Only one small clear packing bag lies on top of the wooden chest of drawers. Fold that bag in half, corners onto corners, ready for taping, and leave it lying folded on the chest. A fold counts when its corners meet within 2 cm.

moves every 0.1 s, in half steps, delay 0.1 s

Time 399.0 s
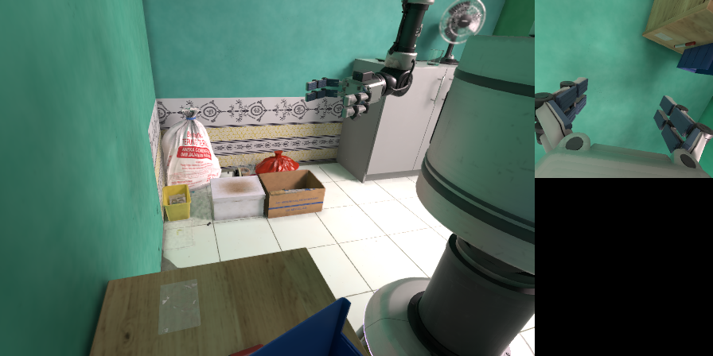C529 R536532418415512448553504415120e592443437

hold
R496500493502496499500
R489502485503492498500
R477504467507482496500
R465504449511470496500
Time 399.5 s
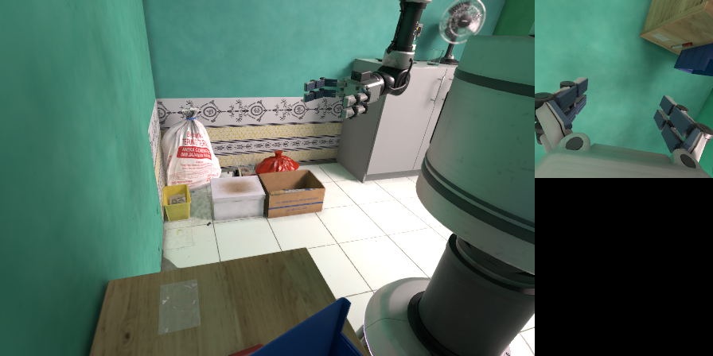C529 R534532415418514445556505417120e591443436

R453506432516460496500
R445510423520452496500
R444512419523448496500
R445510421526450497500
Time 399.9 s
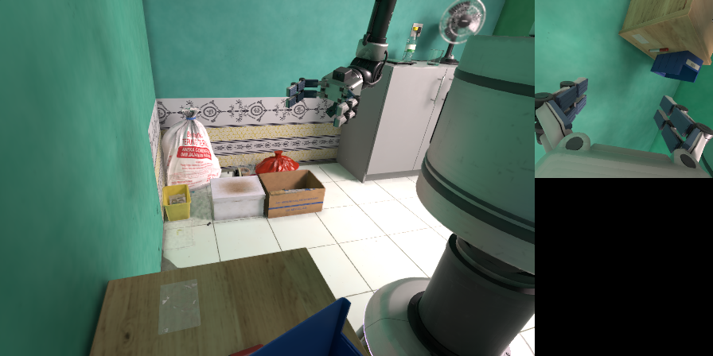C529 R523534399442526423581513443120e570438429

R448512424527450499500
R450512427526450502500
R451514429527452503500
R452514431529452507500
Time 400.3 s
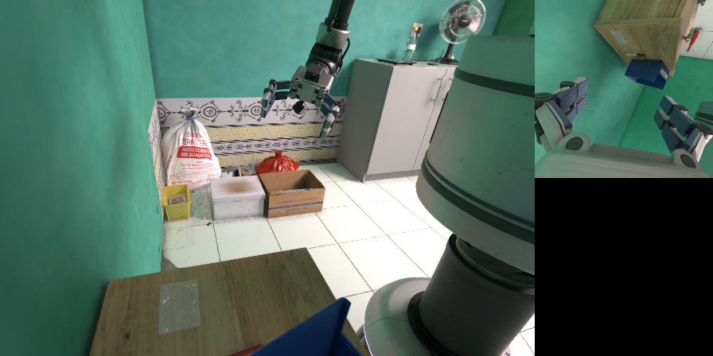C529 R514536385468539414594520474120e555435419

R452516431528452509500
R450518432528452509500
R451518433527452512500
R451518433528452514500
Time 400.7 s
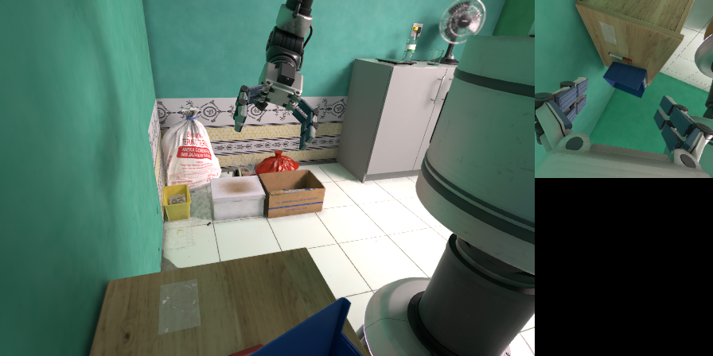C529 R504539371495556417595528513120e539432404

R453522432529454516500
R451524433528454517500
R452526435526454518500
R453530437527454519493
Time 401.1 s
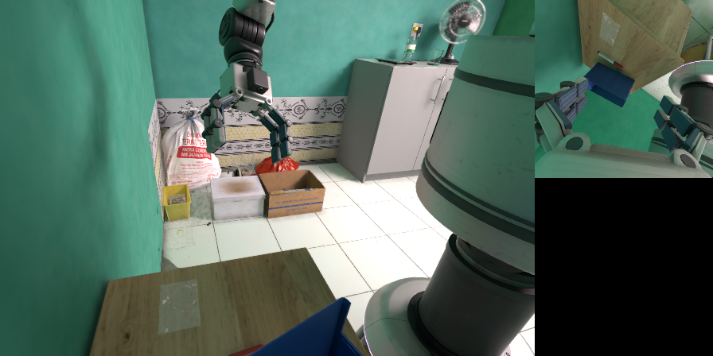C529 R494544357514571431581532550120e529430385

R452532438528456521500
R453534439527456524487
R454538443527456524500
R456542442525454525493
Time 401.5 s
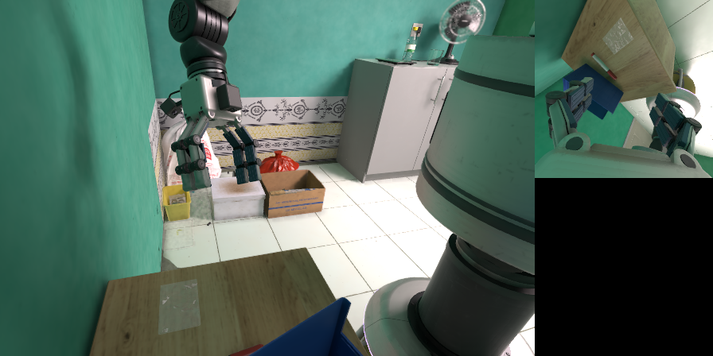C529 R484551344521585452555530578106e522432368

R457546444524456523500
R459552447525456525490
R462558452524456526500
R467562457522454527500
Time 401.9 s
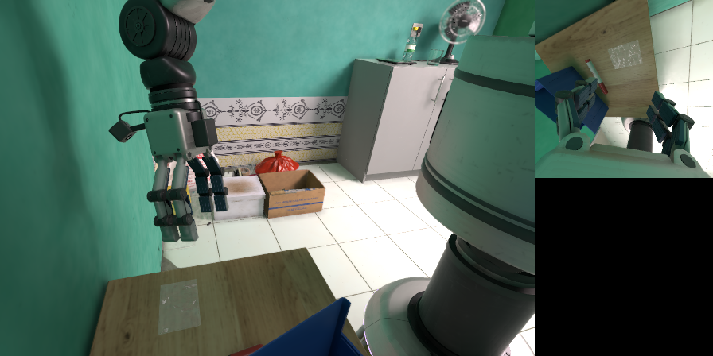C529 R476561333518595475522521595094e519438351

R473566467521456525500
R479568475520458523500
R486564483517464518500
R491556491513470516500
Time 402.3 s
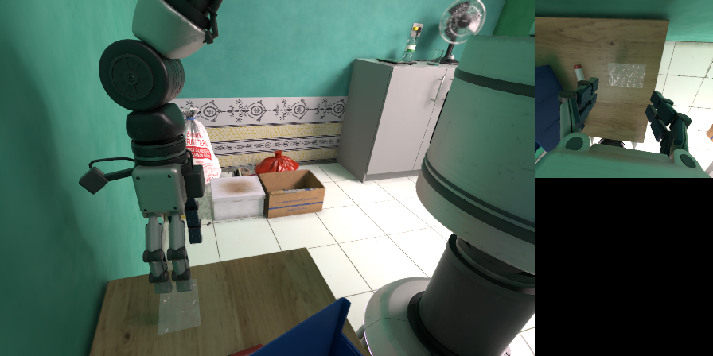C529 R470576326505600495485506599093e519449337

R496542497509480511500
R498528501506488506500
R500516500504492503500
R500506500501496502500
